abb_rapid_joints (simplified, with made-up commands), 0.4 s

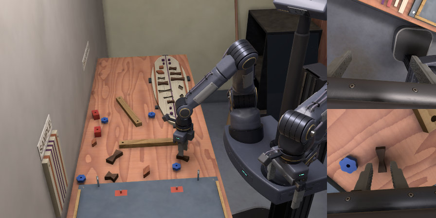R joints -64 50 -62 116 33 44 31, 388 -115 52, 0 0 -100, -72 -69 0, 32. L joints 23 -8 -1 90 -18 90 -26, 299 435 308, 0 0 -100, 0 -100 0, 110. Torso joints 532. Base. Camera 852 1043 1080, -26 -80 -54, -95 32 -2
T_ROB_R: MoveAbsJ [-63.7,49.7,-62.2,116.5,33.4,44.4,31.2], v10, fine, tool0;
T_ROB_R: g_MoveTo 32.5;
T_ROB_L: MoveAbsJ [23.2,-8.0,-1.1,89.7,-18.3,89.8,-25.6], v10, fine, tool0;
T_ROB_L: g_MoveTo 110.0;
Set_torso [531.8];
Set_base [0.0,0.0,0.0];

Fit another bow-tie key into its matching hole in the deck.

T_ROB_R: MoveAbsJ [-63.5,49.5,-62.2,116.5,33.2,44.3,31.0], v10, fine, tool0;
Set_base [0.0,-0.1,0.0];
